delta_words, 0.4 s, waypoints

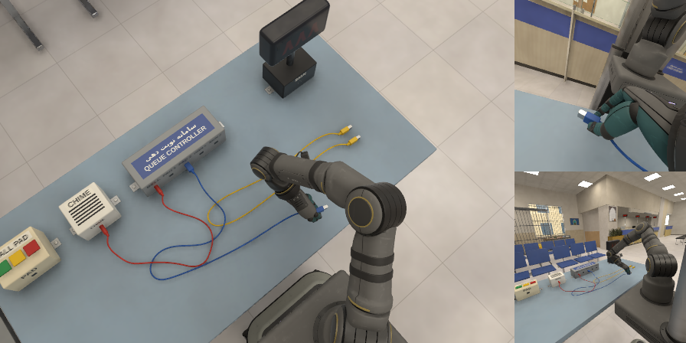R 156 1121 304, 44 89 10, 37 -9 -92, 3, tips 13 27 104, 13 48 105, 5 37 56. Base. Camera 1183, 0 94 35, 100 0 0

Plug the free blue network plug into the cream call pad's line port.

R left 70 up 1 near 13 tipaway 12 ccw 16 tipleft 7 close 3t501507498i501495498m500500501
